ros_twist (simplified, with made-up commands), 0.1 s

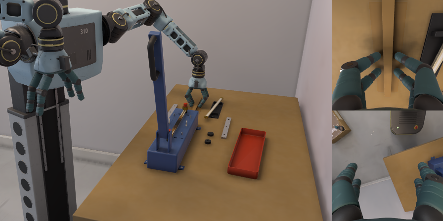R 329 -260 305, 0 0 -100, 0 100 0, 112, tips 19 -66 131, 19 66 131, -19 66 131, -19 -66 131. L 262 604 18, 0 0 -100, 94 33 0, 25, tips 19 21 131, 19 -20 131, -19 -21 131, -19 21 131. Base. Camera 1034 -813 640, -51 77 -38, 82 57 3

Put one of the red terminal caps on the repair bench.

right_twist: {linear: {x: 0.000, y: 0.000, z: 0.000}, angular: {x: 0.00, y: 0.00, z: 0.00}}
right_gripper: {position: 0.112}
right_thumb: {thumb_x: 0.000, thumb_y: 0.000, thumb_z: 0.000}
right_index: {index_x: 0.000, index_y: 0.000, index_z: 0.000}
right_middle: {middle_x: 0.000, middle_y: 0.000, middle_z: 0.000}
right_ring: {ring_x: 0.000, ring_y: 0.000, ring_z: 0.000}
left_twist: {linear: {x: -0.004, y: -0.004, z: 0.151}, angular: {x: 0.00, y: 0.00, z: 0.00}}
left_gripper: {position: 0.025}
left_thumb: {thumb_x: 0.000, thumb_y: 0.000, thumb_z: 0.000}
left_index: {index_x: 0.000, index_y: 0.000, index_z: 0.000}
left_middle: {middle_x: 0.000, middle_y: 0.000, middle_z: 0.000}
left_ring: {ring_x: 0.000, ring_y: 0.000, ring_z: 0.000}
cmd_vel: {linear: {x: 0.000, y: 0.000}, angular: {z: 0.00}}
